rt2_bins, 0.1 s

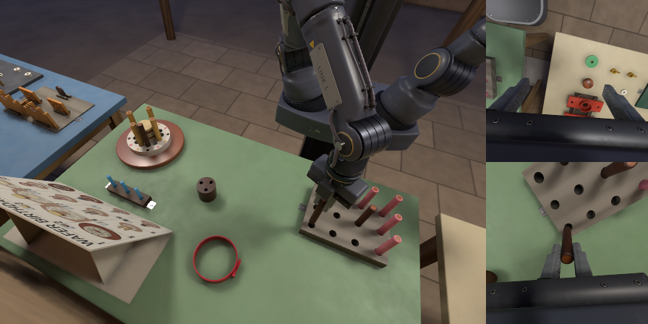R 481 -49 152, 0 0 -100, 54 84 0, 17. L 331 439 265, 0 0 -100, 0 100 0, 110. Base. Camera 813 -168 659, -61 -16 -78, -28 96 3

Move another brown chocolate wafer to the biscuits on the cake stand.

0 123 114 134 128 128 126 220 128 128 128 128 128 128 0 128 128 128
